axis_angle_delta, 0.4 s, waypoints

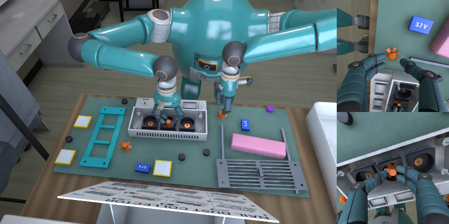R 435 -160 850, 0 0 -100, -22 -98 0, 18, tips 0 -20 145, 12 14 146, -12 15 146. L 365 35 860, 0 0 -100, 99 16 0, 30, tips 0 24 145, 12 -23 146, -12 -23 146. Base. Camera 966 -76 1519, -64 -10 -76, -11 99 -3

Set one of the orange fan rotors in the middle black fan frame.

right position: -0.1 -0.1 0.6; rotation: 0.83 -0.55 0.07 0.5; gripper: 2.7; thumb: 0.0 -0.3 0.0; index: 0.0 0.5 0.0; middle: 0.0 0.7 0.0
left position: 0.0 0.0 0.0; rotation: 0.55 0.81 -0.21 0.3; gripper: 3.0; thumb: 0.0 0.0 0.0; index: 0.0 0.0 0.0; middle: 0.0 0.0 0.0
base: 0.0 0.0 0.0
